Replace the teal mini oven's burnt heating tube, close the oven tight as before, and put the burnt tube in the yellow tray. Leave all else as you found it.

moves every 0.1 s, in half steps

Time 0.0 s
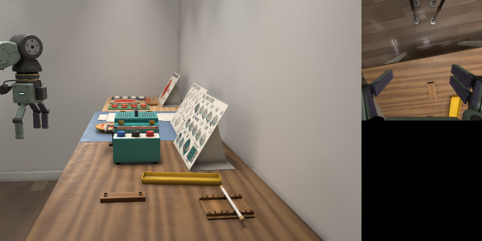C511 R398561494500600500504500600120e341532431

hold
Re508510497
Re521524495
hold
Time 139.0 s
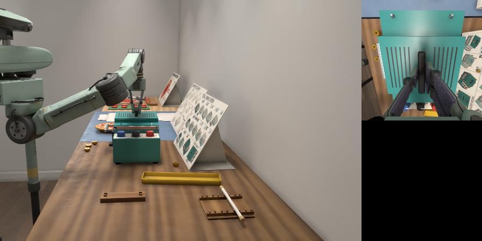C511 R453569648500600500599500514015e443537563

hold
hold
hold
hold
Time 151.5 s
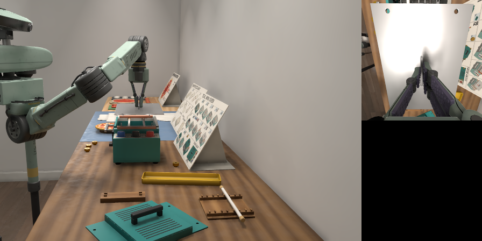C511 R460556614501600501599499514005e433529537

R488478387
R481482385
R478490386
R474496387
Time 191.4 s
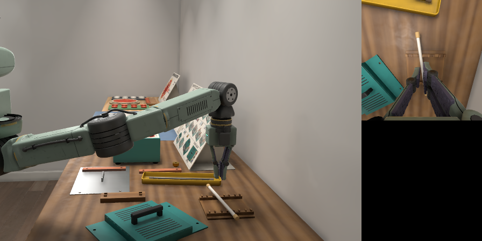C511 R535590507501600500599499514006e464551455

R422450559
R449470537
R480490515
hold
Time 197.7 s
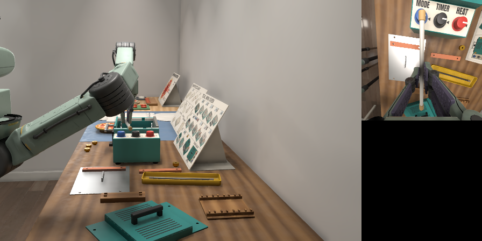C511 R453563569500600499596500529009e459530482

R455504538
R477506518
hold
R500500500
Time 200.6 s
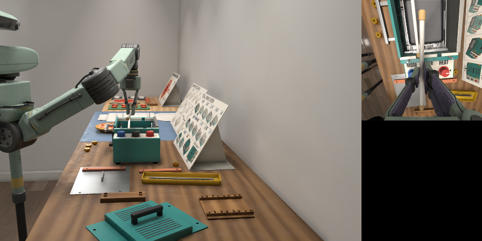C511 R452564615500600500600500504009e440530530

B488542480
B489539482
B489537482
B490534483
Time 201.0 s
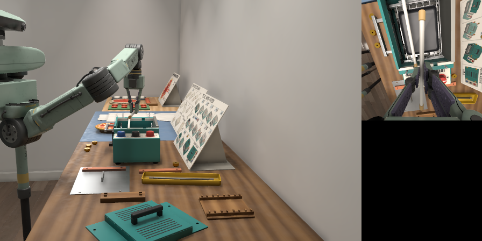C511 R455564625499600500600500498009e438530540

B491531485
B492527487
B493524489
B494520490
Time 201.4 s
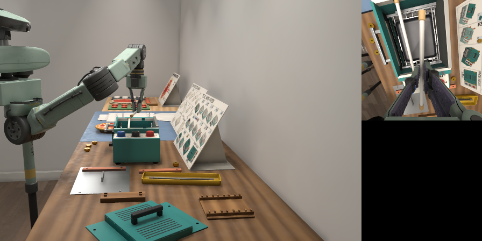C511 R456564631499600500600501494009e437530547

B495516492
B496512494
B498508496
hold
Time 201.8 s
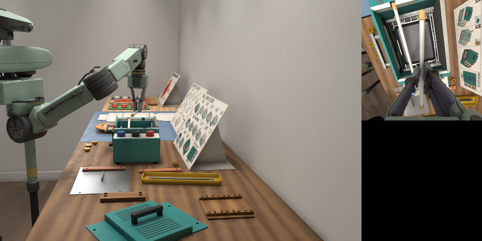C511 R457564634500600500600500492009e436530550

hold
hold
hold
hold
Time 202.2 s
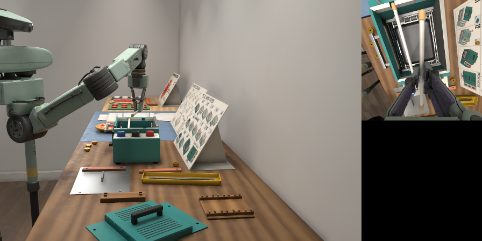C511 R457564633500600500600500492009e436530550

hold
R501488506500498500500
R505480515500496498500
R511498543500486498500
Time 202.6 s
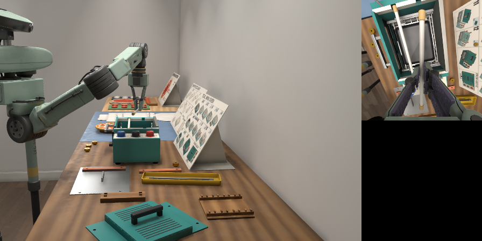C511 R458562635500600500600500494009e436529552

R519528568500478500500
R522556575500472500500
R518568564502474500500
R510564535502484500500
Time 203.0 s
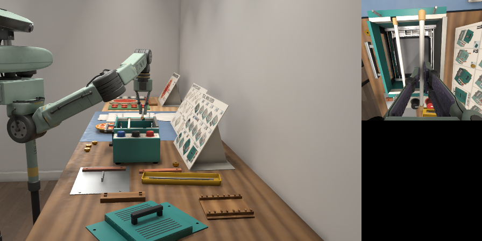C511 R462571648500600499599500511009e441534564

R504552512
R500530500500498498500
hold
R500500500
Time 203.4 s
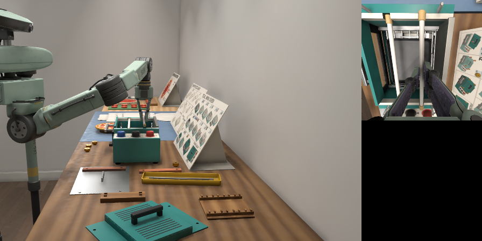C511 R462578650500600499599500514009e443537564

hold
hold
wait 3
R502500498502500502500
R502504498
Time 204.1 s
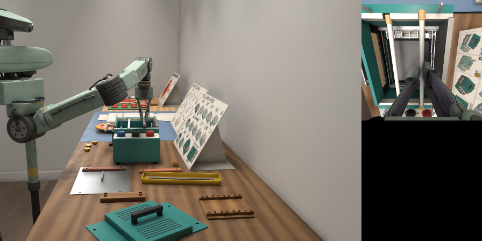C511 R462578650500600500599500514009e443537563

R500510498500500500500
R500512500
R500512502
R500512502
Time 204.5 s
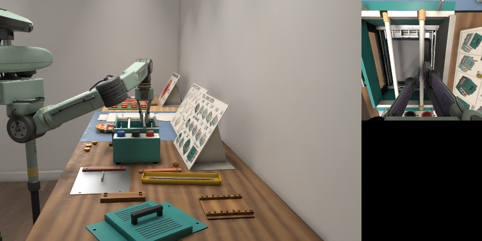C511 R462580649500600500599500514009e443538563

R500512500
R500512500
R500510500
R500506500
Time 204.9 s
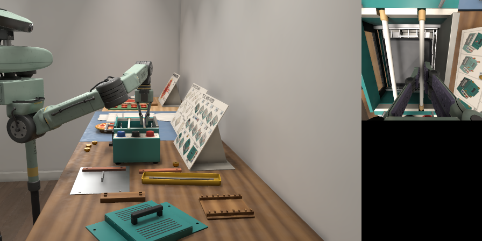C511 R462583649500600500599500514009e443539563

hold
hold
R500502500500500500515
hold
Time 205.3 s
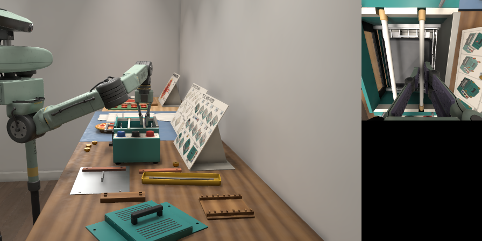C511 R462583649500600500599500514013e443539563

hold
hold
hold
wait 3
R500480500
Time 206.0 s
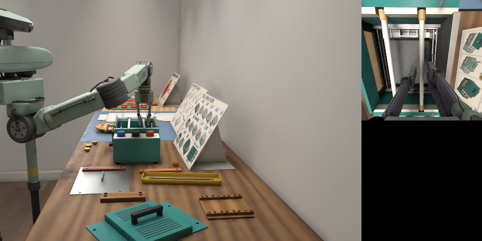C511 R462583649500600500599500514024e443539563

R500460500500500500514
R500452498500502500500
R501456492500506500500
R509464470500520500500
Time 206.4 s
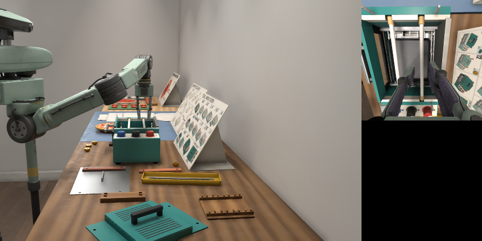C511 R462575649500600500599500512037e442536563

R519472444500534500500
R527478419500552500500
R533484402500566502500
R534490395500574502500
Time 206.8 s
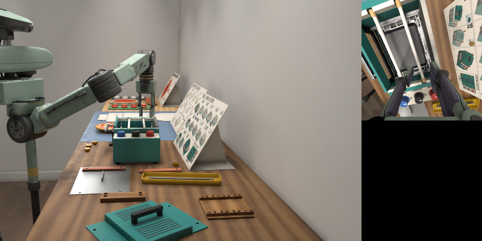C511 R467570634500600501598500478038e438532551

R535496393500578500500e475502421
R534502395498578500500e480516426
R536508395498580500500e474510429
R536512395498578500500
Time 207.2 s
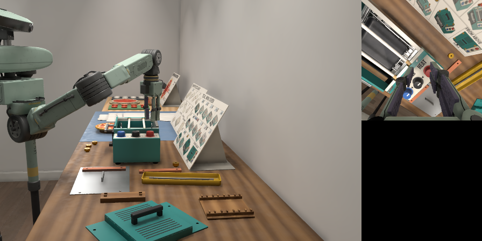C511 R474570612500600501571500430038e432533535

R533518393500578500500
R533528393500574502500
R534536397500566500500
R533550403498546500500
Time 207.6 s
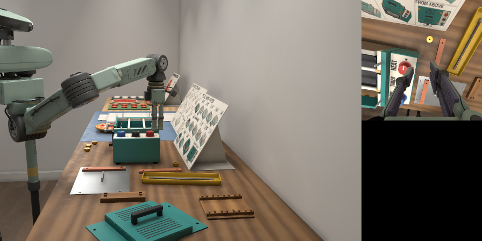C511 R481575591500600501527501404038e425533523

R529562414498526500500
R522576434
R516586449
R508580472
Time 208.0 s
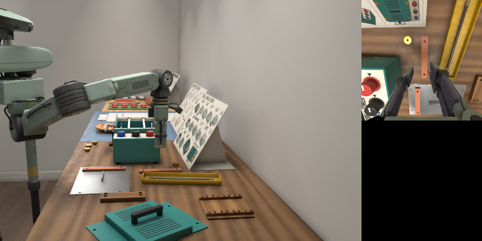C511 R486590576499600500516500401038e422540514

R504564489500500498500
R500536500
R500512500
hold
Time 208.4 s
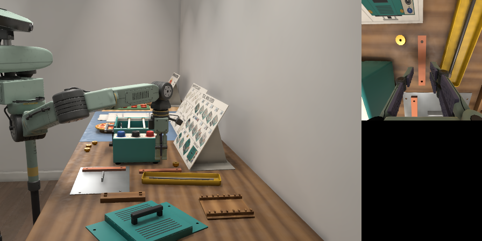C511 R487599575500600500516500401038e422544512

hold
hold
R500522500
R500544500
R500558500
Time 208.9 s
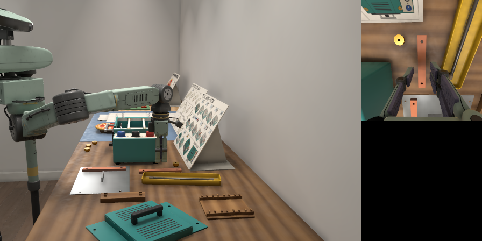C511 R487603575500600500516500401038e422546511

R500554500
R498546500
R500532500
R500518500
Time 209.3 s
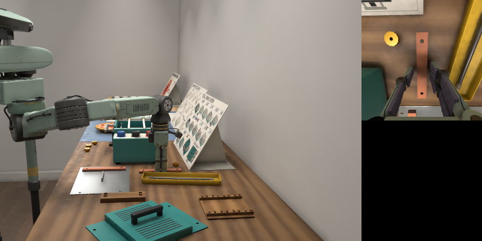C511 R487612575500600500515500401038e423550510

hold
hold
R500498500500500500478
hold
